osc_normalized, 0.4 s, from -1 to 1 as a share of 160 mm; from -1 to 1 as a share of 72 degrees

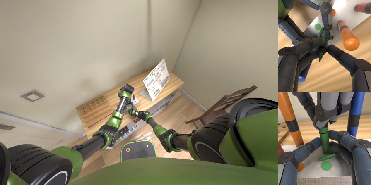R 542 49 65, 88 46 -11, 46 -89 0, 7, tips 0 -12 144, 12 12 146, -12 12 146. L 547 54 111, -2 -10 -99, 38 92 -10, 6, tips 0 12 144, 12 -10 146, -12 -11 146. Base. Camera 103 -11 939, 53 -8 -84, -15 -99 0

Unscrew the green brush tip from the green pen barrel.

[0.000, 0.000, 0.000, 0.000, 0.000, 0.000, 1.00, 0.000, 0.000, 0.000, 0.000, 0.000, 0.000, 0.000, 0.000, 0.000, 0.001, -0.011, 0.002, 0.009, 0.007, -0.355, 0.64, 0.000, 0.043, 0.014, 0.000, -0.038, 0.006, 0.000, -0.039, 0.005, 0.000, 0.000, 0.000]
